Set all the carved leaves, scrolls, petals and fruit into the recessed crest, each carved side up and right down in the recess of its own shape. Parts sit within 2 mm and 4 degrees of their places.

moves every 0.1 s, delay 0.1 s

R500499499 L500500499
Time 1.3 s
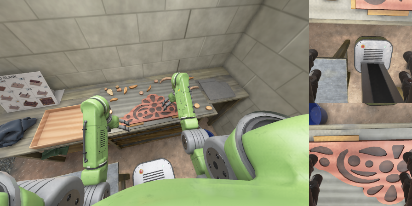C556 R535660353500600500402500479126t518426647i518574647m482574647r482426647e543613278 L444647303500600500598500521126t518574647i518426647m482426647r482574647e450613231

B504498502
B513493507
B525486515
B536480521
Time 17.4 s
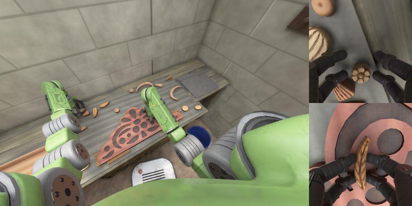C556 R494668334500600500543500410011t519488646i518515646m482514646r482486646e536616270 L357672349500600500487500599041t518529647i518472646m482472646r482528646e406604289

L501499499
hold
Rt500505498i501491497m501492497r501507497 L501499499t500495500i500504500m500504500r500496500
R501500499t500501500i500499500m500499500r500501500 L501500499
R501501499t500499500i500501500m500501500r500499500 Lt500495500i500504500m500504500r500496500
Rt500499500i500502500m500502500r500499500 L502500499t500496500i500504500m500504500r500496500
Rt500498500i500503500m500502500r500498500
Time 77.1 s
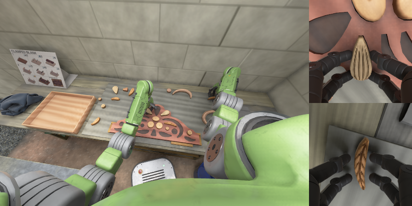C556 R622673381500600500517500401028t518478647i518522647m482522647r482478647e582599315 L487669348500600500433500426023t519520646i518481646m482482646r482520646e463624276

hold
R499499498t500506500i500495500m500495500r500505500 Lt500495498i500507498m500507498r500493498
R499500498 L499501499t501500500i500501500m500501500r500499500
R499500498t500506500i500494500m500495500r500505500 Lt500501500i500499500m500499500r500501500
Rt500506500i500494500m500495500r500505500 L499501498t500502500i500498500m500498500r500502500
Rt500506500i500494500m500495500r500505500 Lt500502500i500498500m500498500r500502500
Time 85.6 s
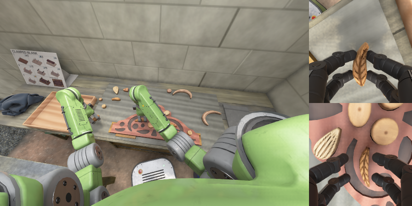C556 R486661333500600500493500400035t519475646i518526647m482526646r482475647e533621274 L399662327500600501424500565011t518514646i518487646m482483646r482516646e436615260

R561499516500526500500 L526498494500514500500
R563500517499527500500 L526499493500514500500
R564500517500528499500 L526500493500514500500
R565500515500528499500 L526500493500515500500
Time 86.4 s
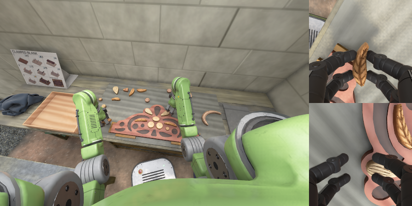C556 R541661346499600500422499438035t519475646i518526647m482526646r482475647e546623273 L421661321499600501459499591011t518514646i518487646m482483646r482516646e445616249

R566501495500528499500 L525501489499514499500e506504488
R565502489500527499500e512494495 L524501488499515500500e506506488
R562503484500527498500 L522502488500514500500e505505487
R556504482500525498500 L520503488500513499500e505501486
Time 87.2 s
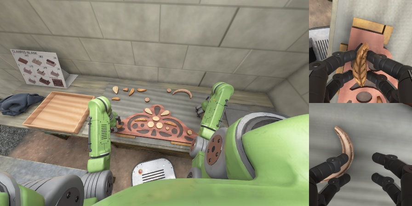C556 R589663336499600501400499506035t519475646i518526647m482526646r482475647e555623271 L438662313499600500496500600011t518514646i518487646m482483646r482516646e448618238

R510501495500505499500 L504501497499502499500
R504500497
L500500499
hold
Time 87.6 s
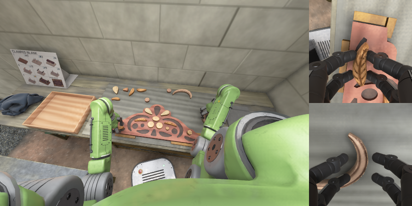C556 R593664334500600501401500512035t519475646i518526647m482526646r482475647e555624271 L440663312500600500499500600011t518514646i518487646m482483646r482516646e449618238

hold
R500499499500501500500
hold
R500499499500500500500 L499499499
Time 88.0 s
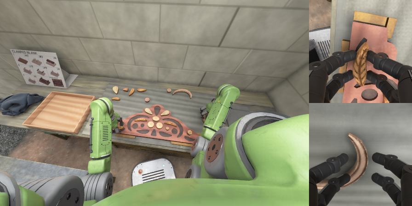C556 R593664334500600500401500513035t519475646i518526647m482526646r482475647e555624271 L440663312500600500499500600011t518514646i518487646m482483646r482516646e449618238

hold
L499500498
hold
hold
L500499499
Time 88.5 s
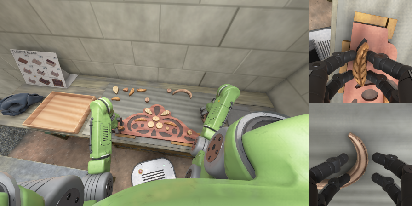C556 R593664334500600500401500512035t519475646i518526647m482526646r482475647e555624271 L440663312500600500499500600011t518514646i518487646m482483646r482516646e449618238

R499503498 L500501499501499500500
R499508497 L500506500501497500500
R499512497 L500508500500497500500
R499512498 L500509499500497500500
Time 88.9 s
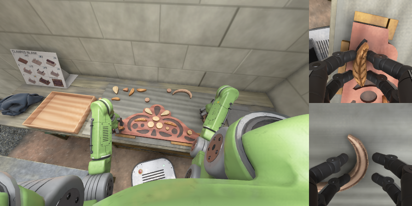C556 R593667334500600500401500512035t519475646i518526647m482526646r482475647e555626270 L440665312500600500496500600011t518514646i518487646m482483646r482516646e449619238

R500511498500499500500 L499509499
R499511498 L499508499
R499509499 L500506499
R500505499 L500504499
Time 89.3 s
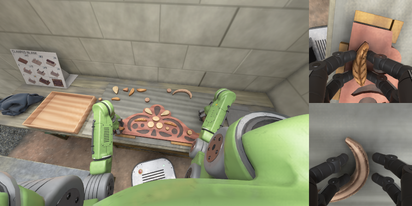C556 R592672334500600500401500512035t519475646i518526647m482526646r482475647e554628269 L440669312500600500494500600011t518514646i518487646m482483646r482516646e449621237

R500502499
R500501499
hold
hold
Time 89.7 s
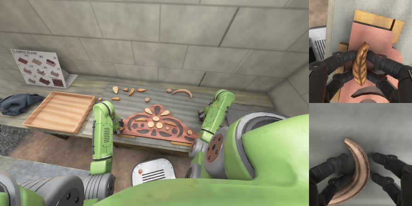C556 R593673334500600500401500512035t519475646i518526647m482526646r482475647e554629269 L440669312500600500494500600011t519514646i518487646m482483646r482516646e449622237

Lt501490496i499514494m499517493r499483493
Li499514494m499517493r499483493
Li499514494m499517493r499483493
R498499498 Li499514494m499517493r499483493
Li499514494m499517493r499483493
Li499514494m499517493r499483493
R500499499 Li499514494m499517493r499483493
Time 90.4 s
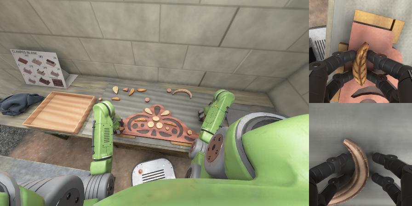C556 R592673333500600500401500512035t519475646i518526647m482526646r482475647e554629269 L440669312500600500494500600011t519514646i518487646m482483646r482516646e449622237

hold
Rt500502500i500497500m500498500r500503500 L500500499t500492497i499511496m499513495r499487495
R500500499t500508500i500491500m500492500r500509500 Lt500497499i500504499m500505499r500495499
R499501499t500511500i500488500m500489500r500512500 L500501499t500501500i500499500m500499500r500501500
Rt500503500i500498499m500498500r500502499 Lt500501500i500499500m500499500r500501500
Rt500501499i500496498m500495498r500505497 Lt500502500i500498500m500498500r500502500
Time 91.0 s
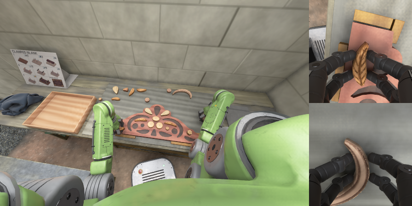C555 R592673333500600500401500512020t519482647i518518647m482520647r482481647e554629269 L440669312500600500494500600014t519516646i518485646m482482646r482517647e449622237

R500500499t500505497i500490495m500489495r500512495 Lt500502500i500498500m500498500r500502500
Rt500509496i500485494m500484494r500516494 Lt500506500i500493500m500494500r500506500
Ri500488496 Li500491500m500493500r500507500
Rm500486495 Li500491500m500493500r500507500
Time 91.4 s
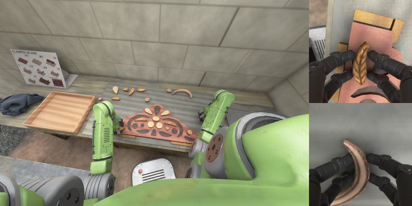C556 R592674333500600500401500512017t519483645i518516645m482519646r482482646e554629269 L440669312500600500494500600024t519521646i518481646m482478646r482521646e449622237

Lt500502500i500493500m500494500
R500498499 L499500498i500495501m500496501
R500490499 L499495499i500498501m500499501r500501501
R499481499 L500489499t500498500i500502500m500502500r500498500
